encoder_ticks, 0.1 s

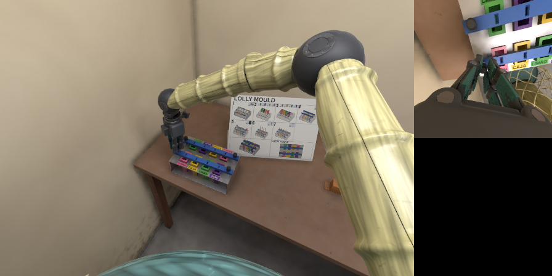R joints 109 -17 57 80 119 58 116, 624 368 146, -1 1 -100, -55 -84 0, 13. Torso joints 727. Base. Camera 126 30 778, 66 26 -71, 37 -93 0
3285,1860,2701,2956,3401,2708,3363,13,727,0,0,2048

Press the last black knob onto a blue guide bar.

3278,1857,2696,2952,3398,2704,3364,8,727,0,0,2048
